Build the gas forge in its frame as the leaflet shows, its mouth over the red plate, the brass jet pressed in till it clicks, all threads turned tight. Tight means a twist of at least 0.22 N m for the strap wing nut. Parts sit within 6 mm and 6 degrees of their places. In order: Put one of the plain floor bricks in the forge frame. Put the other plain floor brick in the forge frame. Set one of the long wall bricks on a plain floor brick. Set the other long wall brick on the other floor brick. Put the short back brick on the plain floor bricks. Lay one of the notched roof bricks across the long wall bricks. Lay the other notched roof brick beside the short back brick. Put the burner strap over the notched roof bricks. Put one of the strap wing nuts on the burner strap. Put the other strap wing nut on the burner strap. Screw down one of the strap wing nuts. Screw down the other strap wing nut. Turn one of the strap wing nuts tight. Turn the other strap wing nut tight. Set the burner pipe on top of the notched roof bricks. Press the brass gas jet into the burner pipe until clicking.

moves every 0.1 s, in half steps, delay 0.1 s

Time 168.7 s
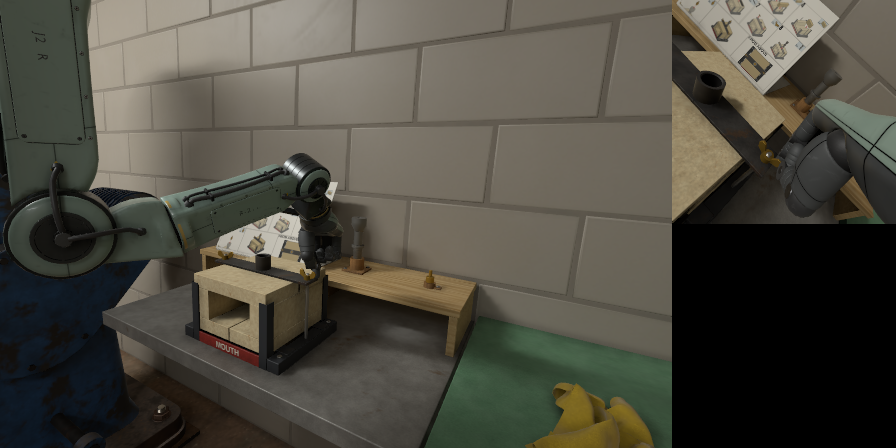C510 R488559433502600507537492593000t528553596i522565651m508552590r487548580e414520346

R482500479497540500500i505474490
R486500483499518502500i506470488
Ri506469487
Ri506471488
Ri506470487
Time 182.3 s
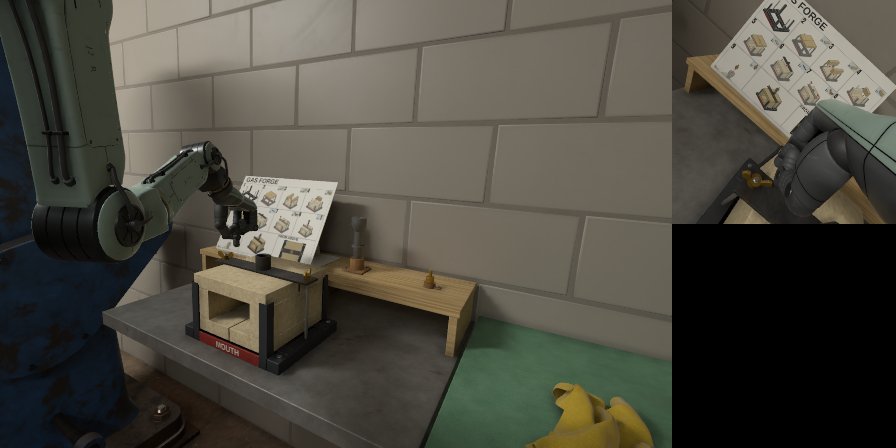C510 R431553475503600507538493592000t526551617i522571652m507553605r487548580e419520358

Rt495443519i508542496m501566534
Rt498469502i506523495m502540510
Rt499486498i503510497m501521500
Rt500494499
hold
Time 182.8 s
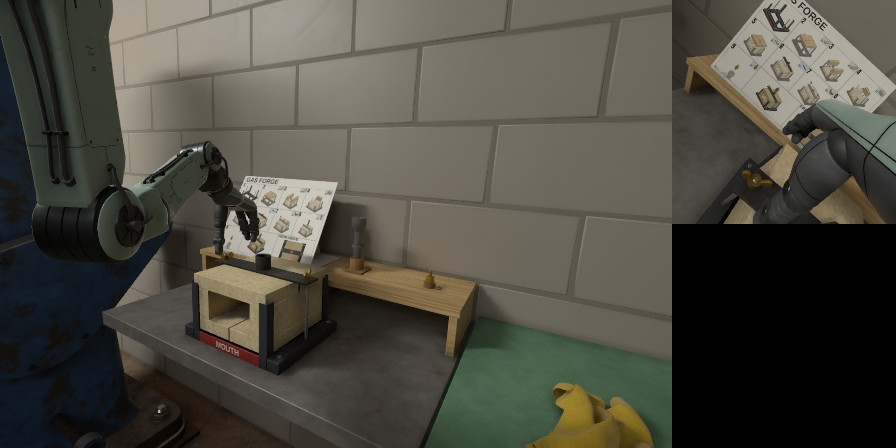C510 R431553475503600507538493592115t520489648i531625649m508624650r487548580e419520358

hold
R511492502i500497501m500498500
R527482505t500503501i500493501m500495500
R549468508t499507501i500490501m500491500
R567460511t499510501i500489500m500490500
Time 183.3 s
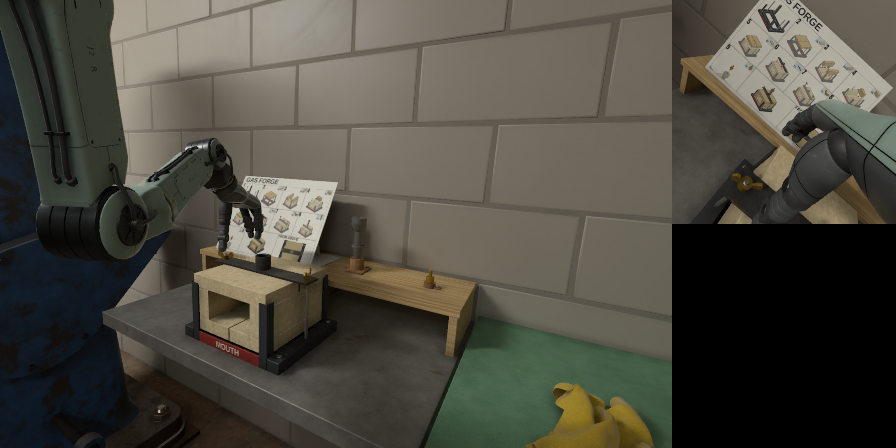C510 R435550475503600507538493592113t520489648i531620650m508622649r487548580e419520359

R583456514499500502500t500511500i500490499m500489500
R592456514497500500500t500510500i500490500m500489501
R596460518t500510500i500490500m500489501
R598464519t500511500i500489500m500489500
R598468522t500511500i500489500m500489500
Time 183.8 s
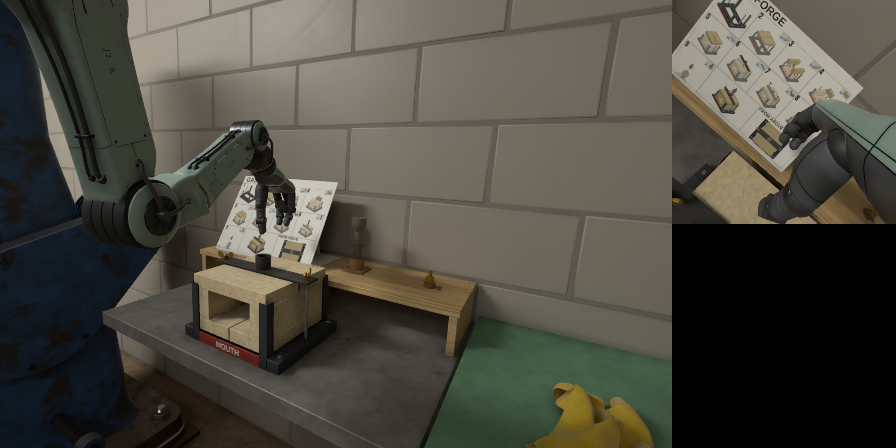C510 R459539480502600506538494592079t519505649i531603650m508605650r487548580e425518371

R598470525498500499500t500510500i500495500m500495500
R600472526t500508500i500496500m500495500
R598472527500502500500t500503500m500496500
R597474529500502500500t500503500
R597476532i500498500r500500499
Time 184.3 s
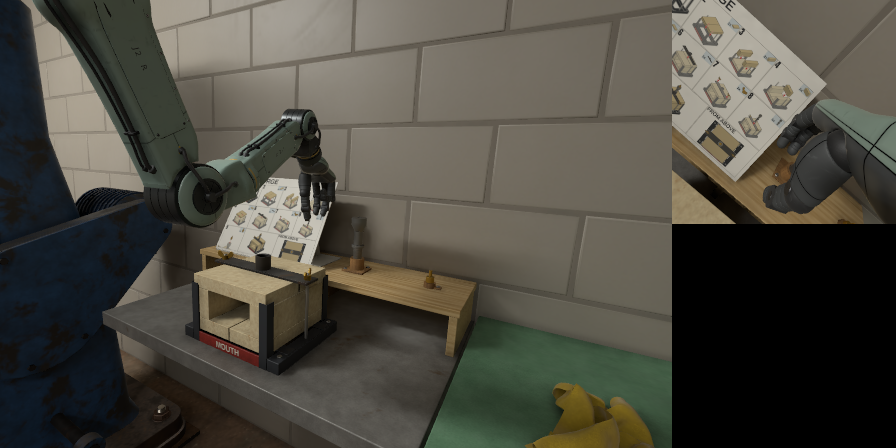C510 R489530488501600504538496592057t519518649i531594650m508594650r487548580e441510388

R596484536498500499500t500506499i500496500m500497499r500500497
R595494540497498500500t500500499i500499500m500499500r499500500
R587506544497496500500t500499500i500501500m500501500
R576514540497498500500
R553516530497498500500m500501500
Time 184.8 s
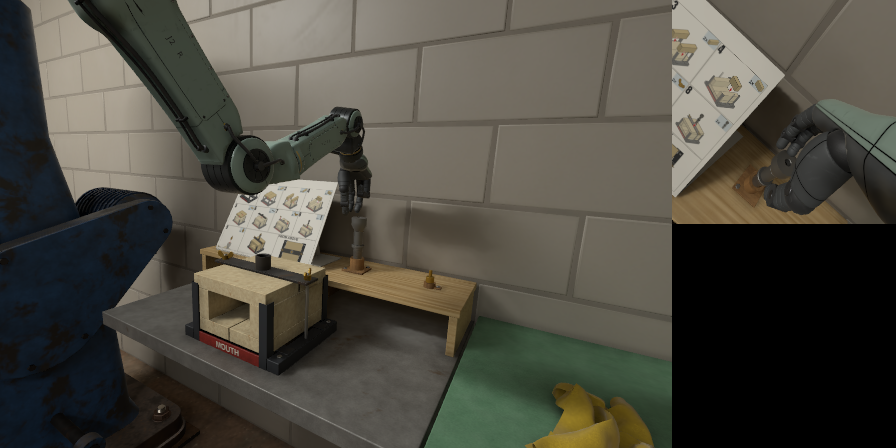C510 R513530498500600501536500593055t519519649i531593650m508593650r486548580e458497402

R533512521
R512506511
R500500503501500498500
R497500500
hold
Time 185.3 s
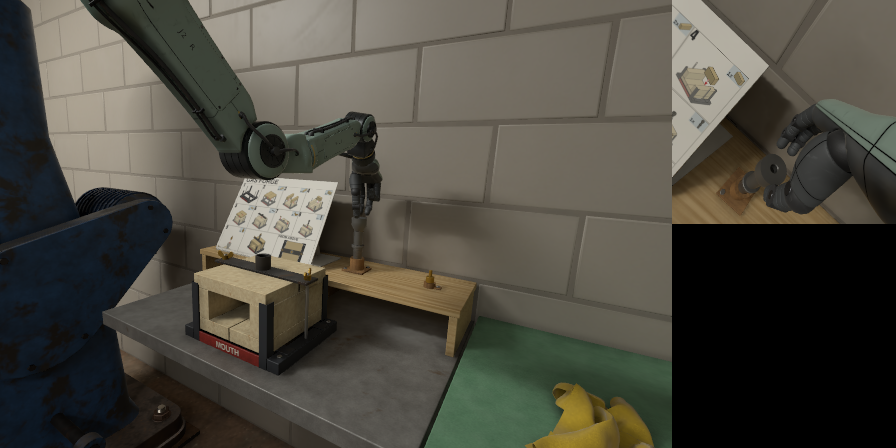C510 R518531501500600500535500594055t519519649i531593650m508593650r486548580e461493405

hold
hold
R500508500
R498516499
R497524500
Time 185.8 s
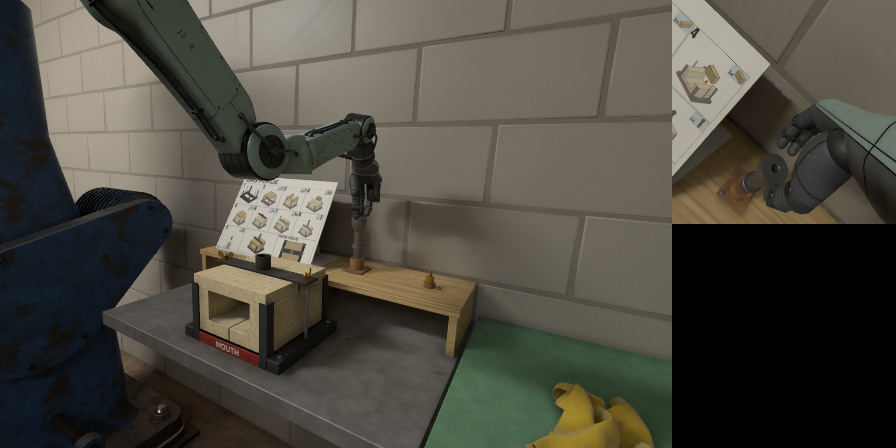C510 R518533501500600500536500593055t519519649i531593650m508593650r486548580e460493404

R499528502
R500526500
R500520500
hold
hold
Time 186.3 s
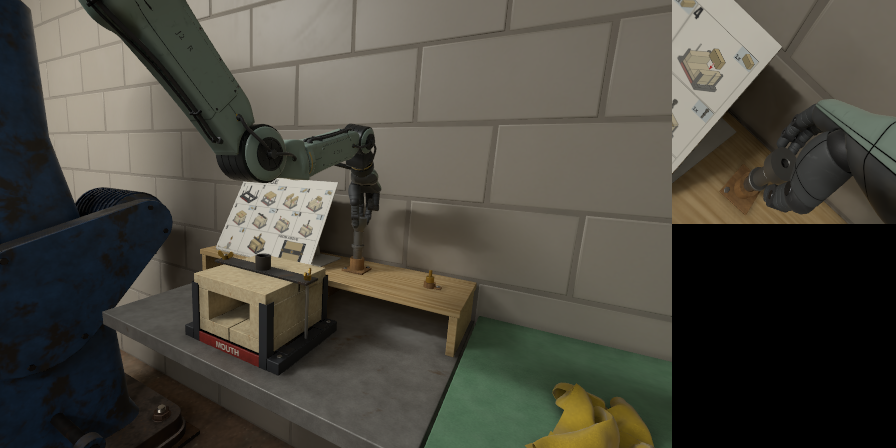C510 R517539501500600500536500593055t519519649i531593650m508593650r486548580e460494404

hold
Rt500504500i500497500m500496500
Rt500505500i500495500m500495500
Rt500505500i500495500m500495500
Rt500505500i500495500m500495500
Rt500504500i500495500m500495500
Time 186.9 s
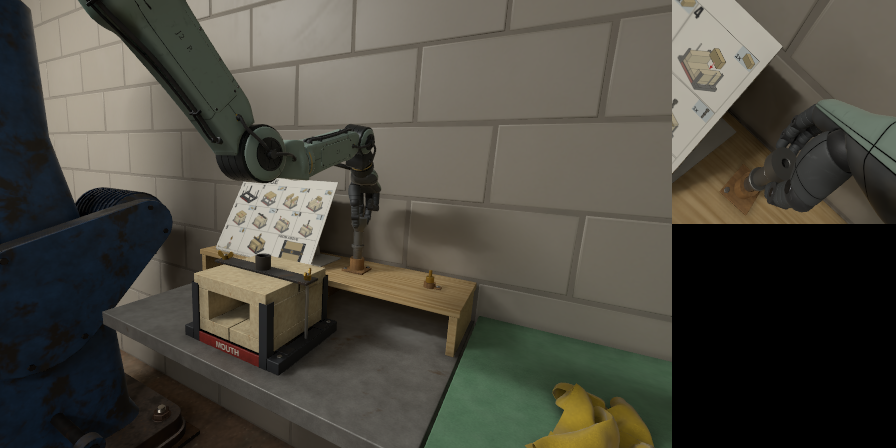C510 R517539501500600500536500593046t519523649i531588650m508588650r486548580e460494403

Rt500504500i500495500m500495500
Rt500499500i500499500m500495500
Rt500505499i500498499m500498499
Rt501517496i499493498m500494497r501500497
Rt502528493i499488497m500490496
R500492500t503530492i498486497m500487496r500500496
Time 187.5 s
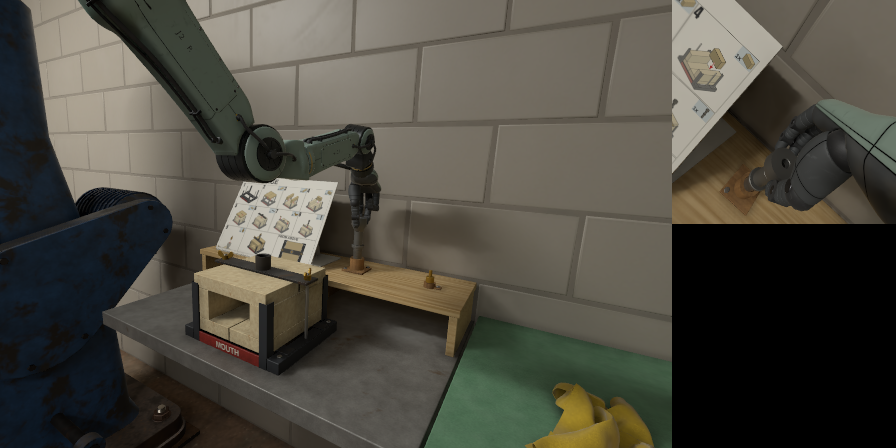C510 R517539501500600500536500593039t519526649i531584649m508584650r486548579e460494403

R500478500i498485497m499486496r500500496
R500458500m499486495
R500440500r500500497
R486430488r500501497
R463434470
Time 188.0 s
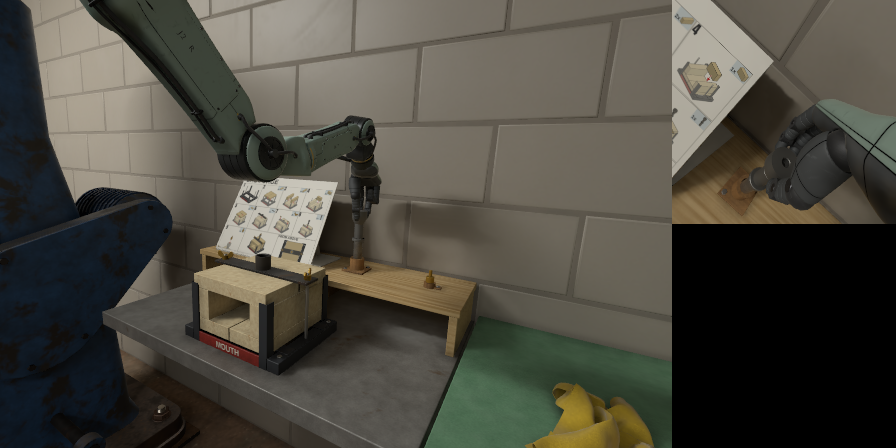C510 R517532501500600500536500593037t519527648i531584650m508583650r487548574e460493404

R439448454r500501497
R424458444
R418466439r500501497
R415474436
R415482436
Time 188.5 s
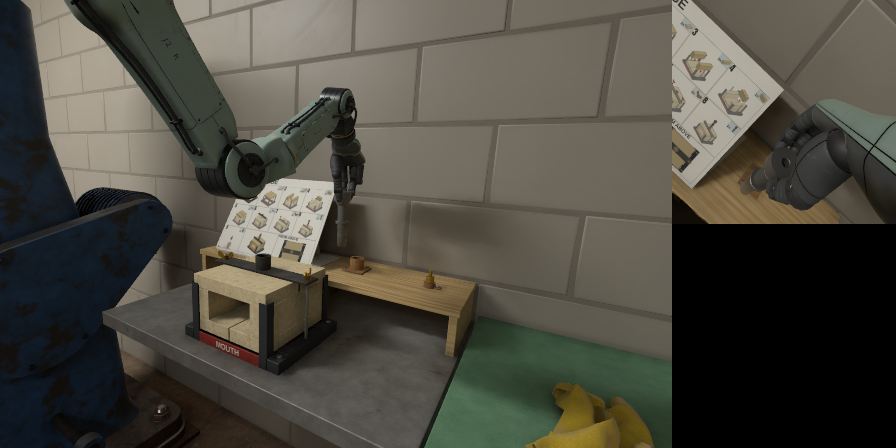C510 R501518489501600501536499593037t519527649i531584650m507583650r487550569e451502397

R415484436r500501499
R415484436
R415482436
R415484436
R415490436
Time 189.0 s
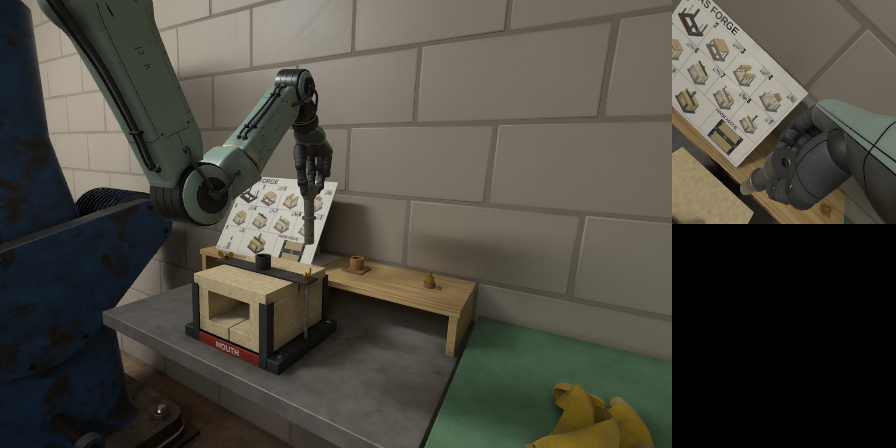C510 R478513472501600501536499593037t519527649i531584650m507583649r487551567e439512384

R416500438
R422508443
R437514453
R458512469
R478508483
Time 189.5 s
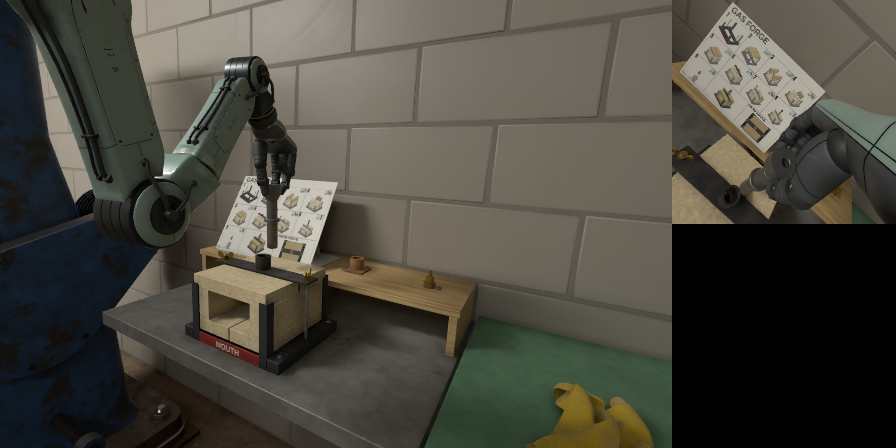C510 R456514455501600501536499593037t519527649i531584650m507583650r487551567e426518368

R491502495
R498500499
hold
hold
hold
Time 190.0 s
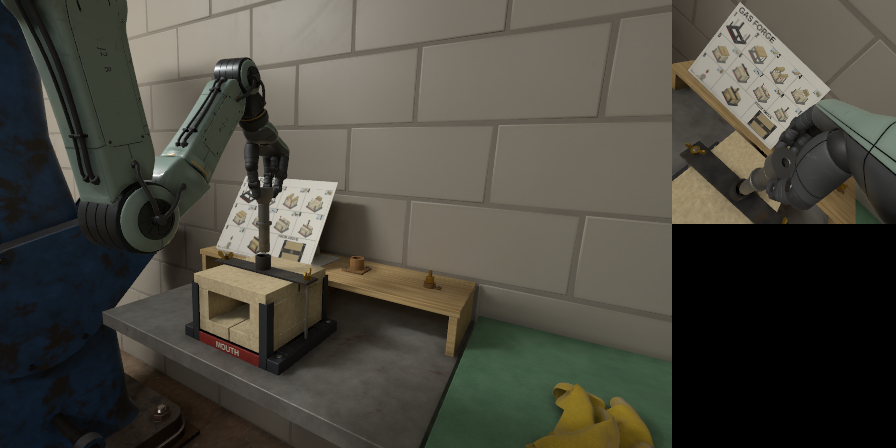C510 R455515454500600500536500593037t519527649i531584650m507583650r487551567e426518367

R500500500502500501500
R500504500
R501504498500500503500
R500504497502500504500
R498504499
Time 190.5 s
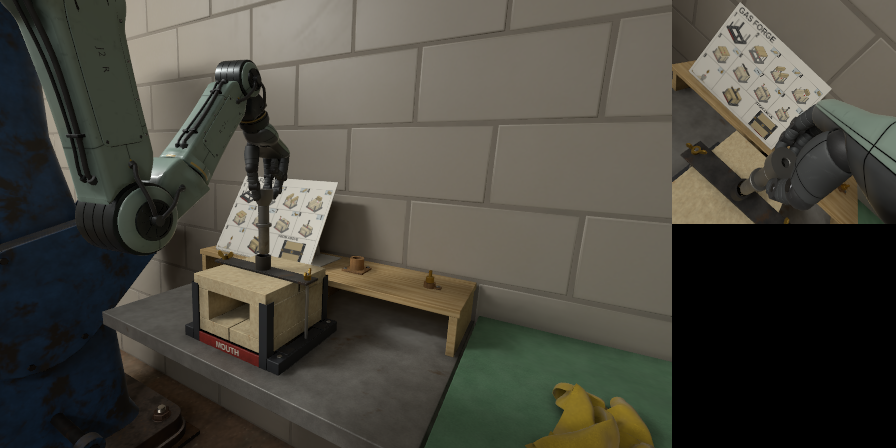C510 R455516454499600501536500593037t519527649i531584650m507583650r487551567e425519367

R498506499
R500506500
R500510500
R500516500t502529492
R501524498
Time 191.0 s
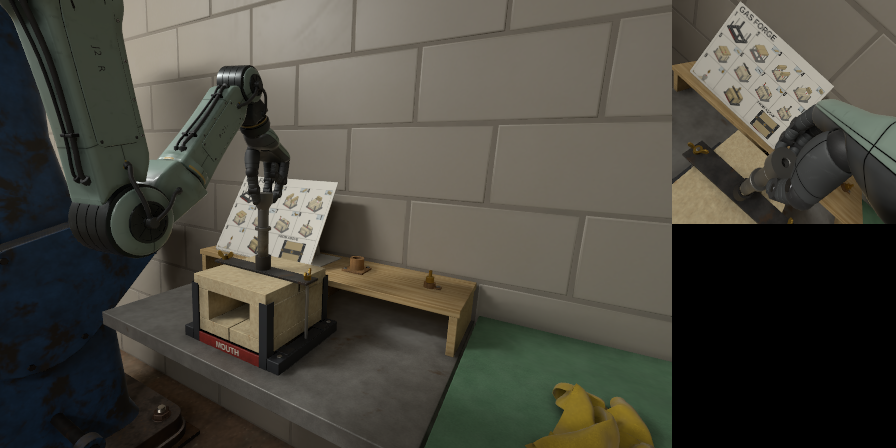C510 R454519454498600501536500593037t519527649i531584650m507583649r487551567e425519364

R500538497
R498550499501500498500
R498550499
R500540500
R500528500
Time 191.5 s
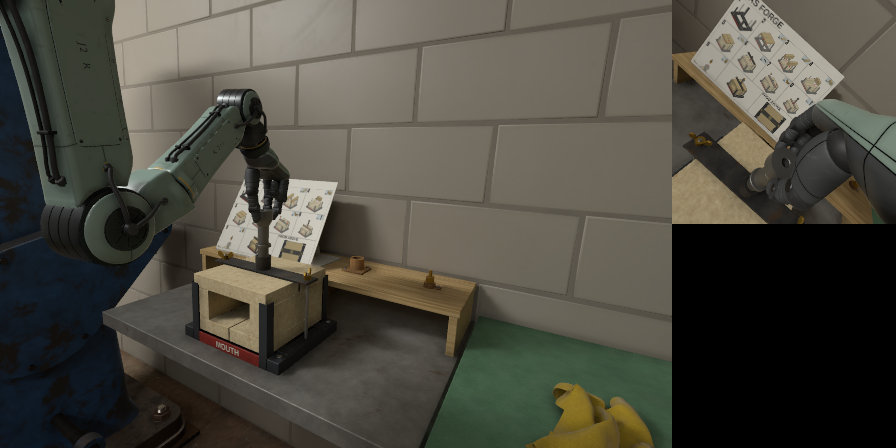C510 R454531454498600501535499594037t519527649i531584650m507583650r487551567e421520355

R500516500
hold
hold
R500500500t501522495i499489497m500490497
R500498500t500507499i500496499m500497499
R500496497t500499500i500501500m500501500
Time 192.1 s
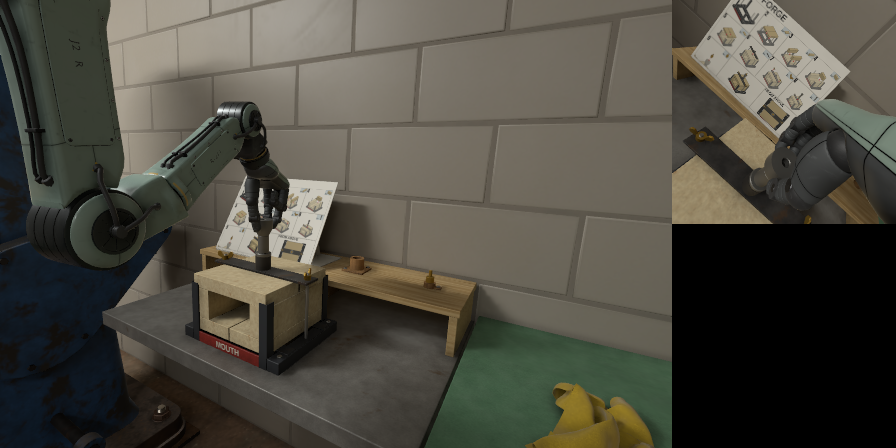C510 R455535454498600502536499593038t519527649i531584650m508583650r487551567e420520354

R500494497
R498482499i500501500m500501500
R504470498t500499500i500501500
R532464496497504500500t500497500i500503500m500503500
R565466493496510502500t500494500i499506500m500506500r500499503
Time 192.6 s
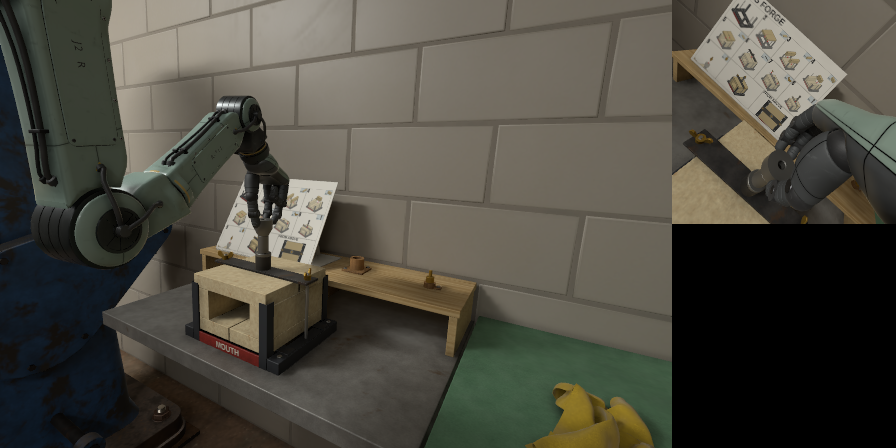C510 R455531454498600502536499593042t519525649i531586650m508585650r487551567e421520356

R592480498496514502500t500494500i500507500m500507500r500498507
R605498504496516499500r500497508
R608512510497518497500t501499500i500502500r500498508
R607522514498518499500
R605528517500518497500r500500503
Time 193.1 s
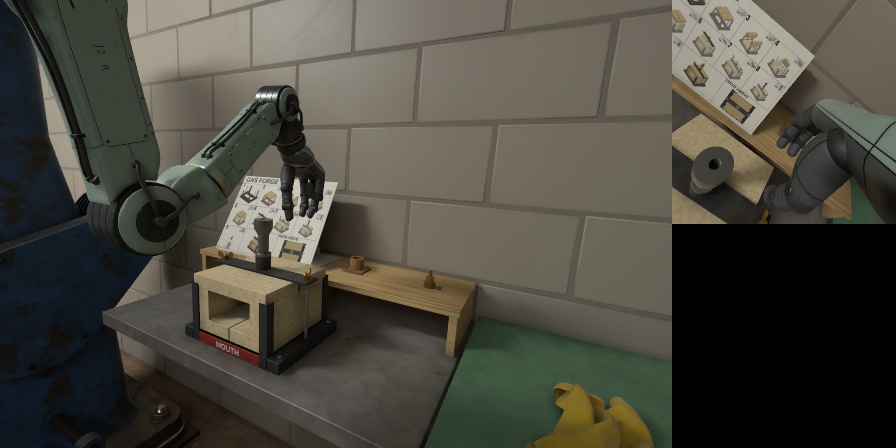C510 R482528454497600499549502587055t519519649i531594650m508593650r487548577e432517369

R603530519500518497500m501501500
R605532520501520496500r500500501
R605534520501520496500
R603534519502520494500
R603534519502520494500
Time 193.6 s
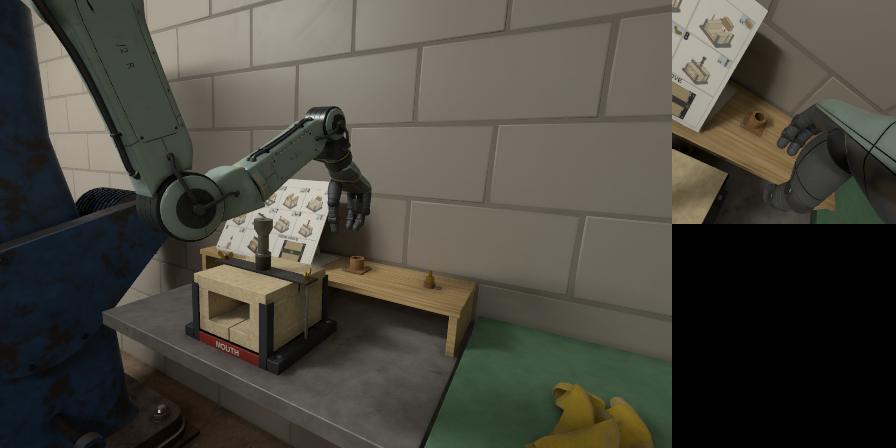C510 R511537459498600499563502577055t520519649i530594650m509593650r487548579e444513377

R602536520501520496500
R602536520501518496500
R602538520502518494500
R599538520501518496500
R592538517503518497500
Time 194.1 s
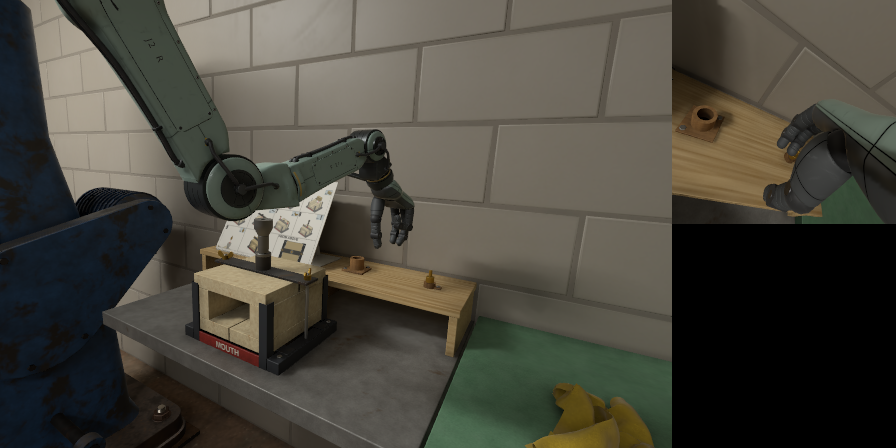C510 R539547465500600499576501565055t520519649i530594650m509594650r487548579e459505386

R585540516503518497500
R572542515501516498500
R559540512501514498500
R549540511500512497500
R540534509500510497500
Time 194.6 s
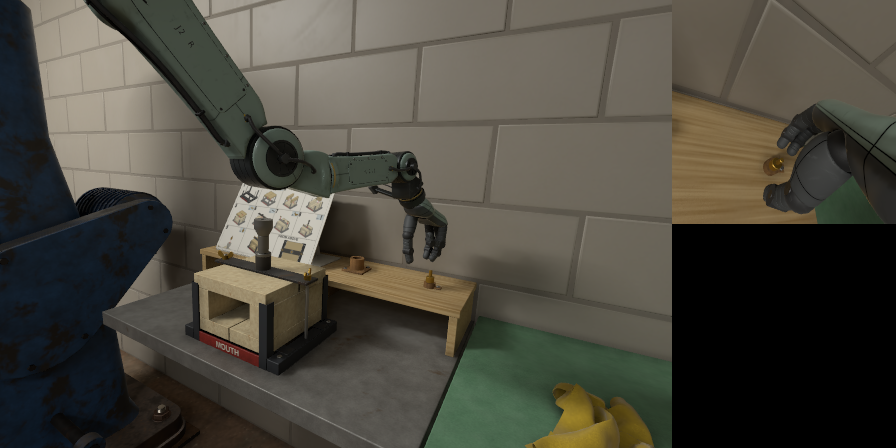C510 R559558468499600500585501553055t520519649i530594650m509594650r487548579e472492394

R532528506501508498500
R519520503
R506508502
hold
hold
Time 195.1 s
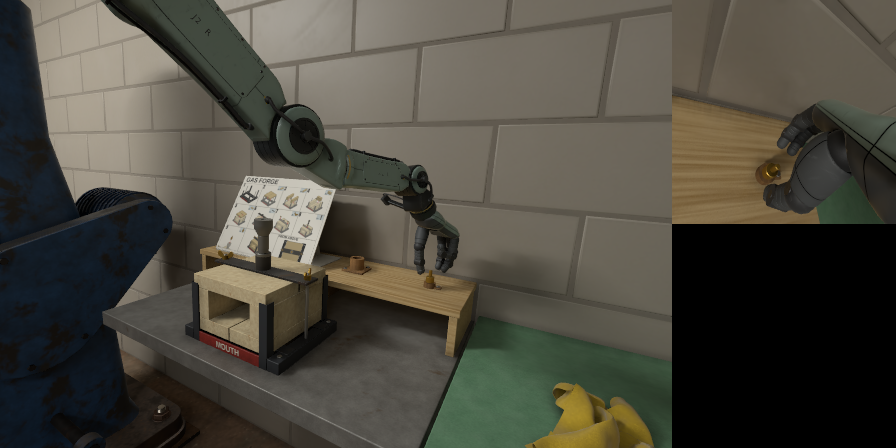C510 R565563469499600500587501549055t520519649i530594650m509594650r487548579e477487397

R499500502
hold
Rt500502500i500498500m500498500
R500504500t500506500i500494500m500494500
R500508500t500509500i500491500m500491500
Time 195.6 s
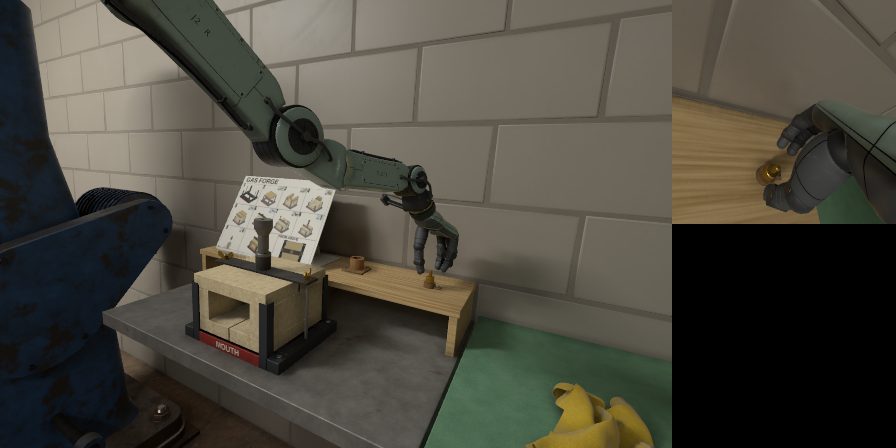C510 R565563469499600500587500549053t520520649i530593650m509593650r487548579e477487397

R499510502t500511500i500489500m500489500
R499510502t500504499i500498499m500498499
R500512500t501513497i500493498m499494498r500501498
R500516500t499500500i500498500m500498500r500500501
R500520500t499500501r500500501
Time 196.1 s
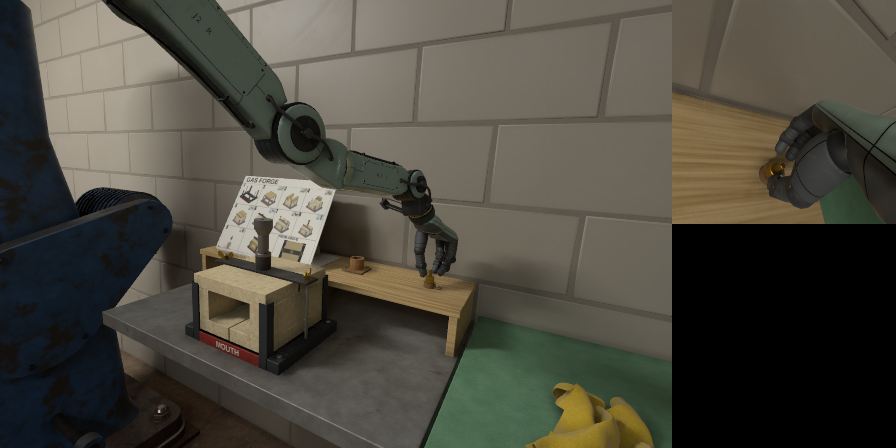C510 R565567470499600500587501549026t520535647i530580649m508581649r487549578e478485398

R498518499t500504500i500498500m500498500r500500499
R500510500t500499500i500499500m500500501r500501500
R500502500t500499500i501500500r500500501
Ri500501501r500500501
hold
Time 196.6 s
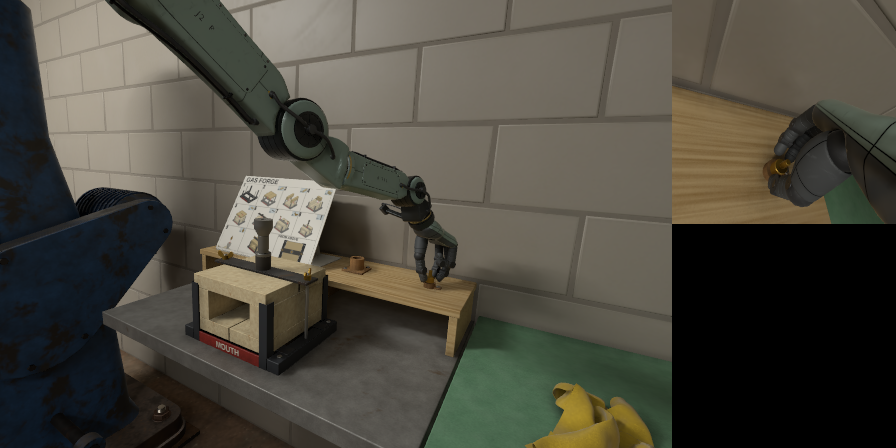C510 R565569470499600500587501549029t519532648i531580650m508581650r487549580e479484399

Rt500500501i500498500m500497499
Rt500504501i500495500m500494500
Rt500505500i500494499
Rt500506500i500494500m500495500
Rt500506500i500495500m500494500
Ri500496500m500494500
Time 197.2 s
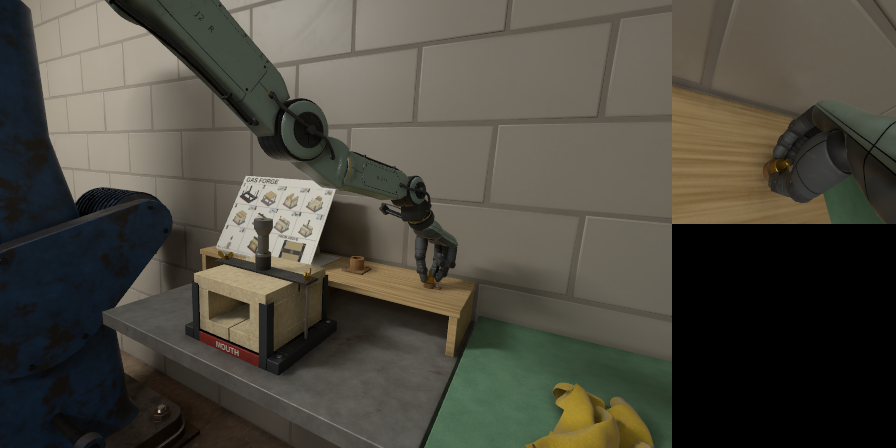C510 R565569470499600500587500549018t519537649i531574650m508574650r487549580e478484399

Rt500500499i500494500m500499500
Rt500505498i500498499m500497498
Rt501510497i499497498m500495497r500500498
Rt501515496i499497498m499494497r500500496
R500496500t501511497i499497499m499496498
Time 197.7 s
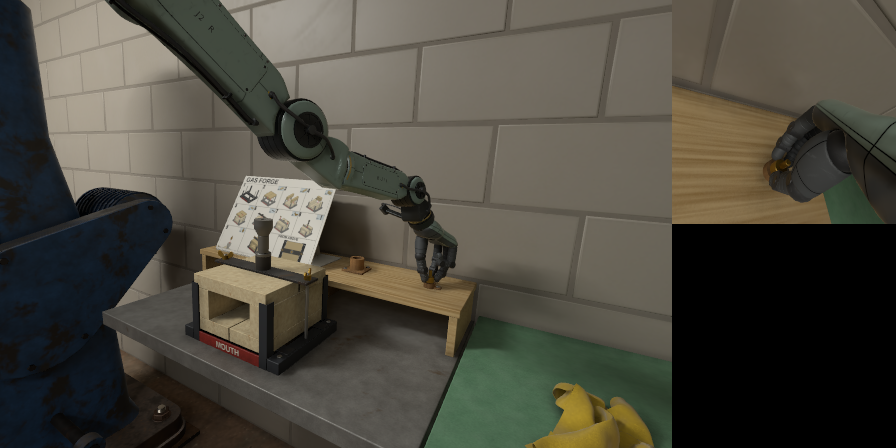C510 R565569470499600500587501549014t519538649i531571650m508572650r487549579e478484399

R500486500i499496499r500500496
R497474500t501509498m500495498r500500497
R483468498r500500497
R467466495r500501497
R456464493500498500500t501510498i499495499m500494498r500501497
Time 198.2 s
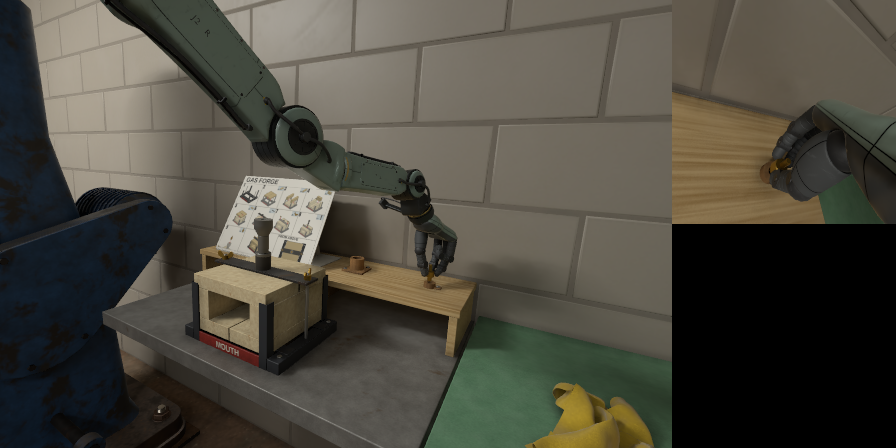C510 R563564469500600500587500549014t520539649i531572650m508572650r487549573e473491395

R446462492t501512497r500501497
R436464492500496500500t501513496i499493498m500493497r500501497
R429462491
R419460490499496502500r500501498
R411456489499496502500r500501499
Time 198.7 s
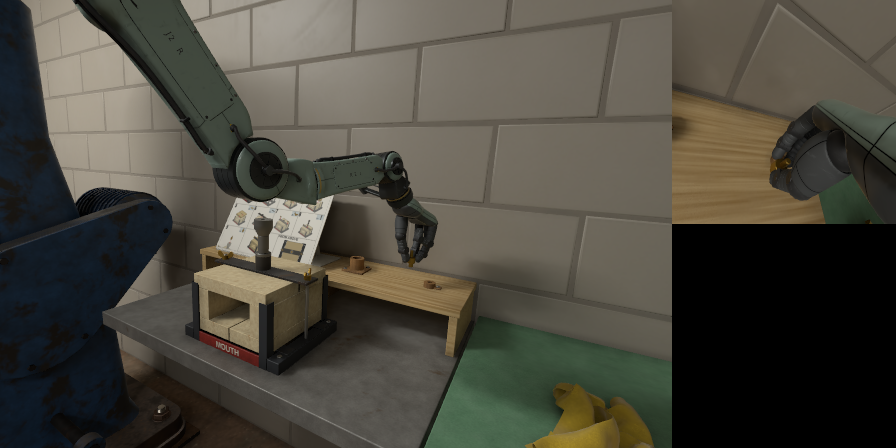C510 R546553467501600501586499551013t520540649i531571650m508572650r487551568e458504387

R409454489499496502500
R407454488499496502500
R406454486497494503500
R406454486
R406456489499496502500
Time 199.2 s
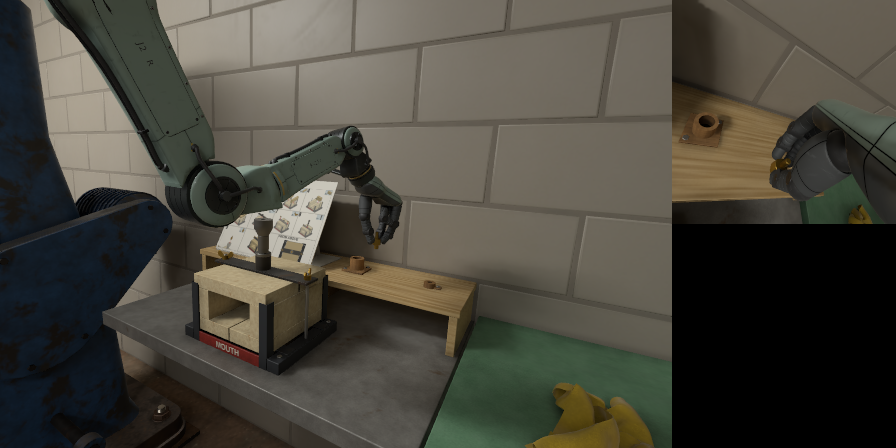C510 R521540463501600501584499555013t520539649i531571650m508572650r487551568e444512380

R404456488499494502500
R404456488
R404458488497496503500
R404458488499494504500
R404458488500494503500
